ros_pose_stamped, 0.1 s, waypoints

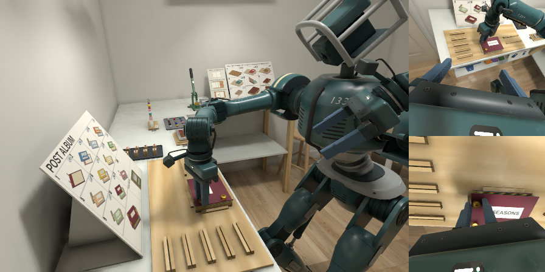R 520 -20 847, 0 0 -100, 10 -99 0, 25. L 326 198 1065, 56 -50 -66, -63 -77 4, 110. Base. Camera 737 539 1269, -36 -86 -36, -91 40 -4
right_pose: {position: {x: 0.5198, y: -0.0198, z: 0.8474}, orientation: {x: 0.999, y: 0.052, z: 0.000, w: 0.002}}
right_gripper: {position: 0.0251}
left_pose: {position: {x: 0.3259, y: 0.1976, z: 1.0652}, orientation: {x: 0.860, y: -0.299, z: 0.382, w: 0.155}}
left_gripper: {position: 0.1100}
base: {forward: 0.0000, left: 0.0000, turn_left: 0.000}

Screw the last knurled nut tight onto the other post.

right_pose: {position: {x: 0.5201, y: -0.0197, z: 0.8478}, orientation: {x: 0.979, y: 0.202, z: 0.001, w: 0.001}}
left_pose: {position: {x: 0.3260, y: 0.1975, z: 1.0659}, orientation: {x: 0.860, y: -0.299, z: 0.382, w: 0.155}}
base: {forward: -0.0005, left: -0.0001, turn_left: 0.001}
